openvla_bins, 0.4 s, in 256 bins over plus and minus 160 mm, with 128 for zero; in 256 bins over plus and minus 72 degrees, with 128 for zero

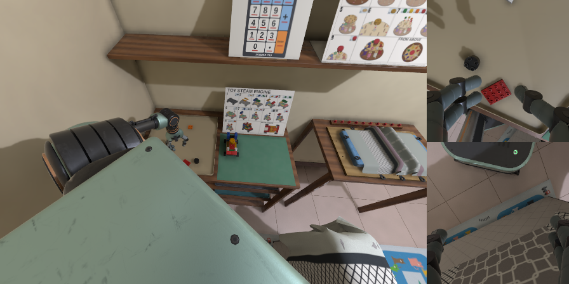R 275 777 678, 0 56 83, 48 -72 49, 126, tips 0 -75 146, 12 74 147, -12 74 147. L -200 23 903, 0 56 83, 93 -30 21, 41, tips 0 30 146, 12 -28 146, -12 -28 146. Base. Head 44 56. Camera 1685, 0 -56 -83

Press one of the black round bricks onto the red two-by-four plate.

128 128 128 128 128 128 255 128 128 128 128 128 128 128 128 128 91 150 149 128 129 129 83 128 128 128 128 128 128 128 128 128 128 128 128 128 128
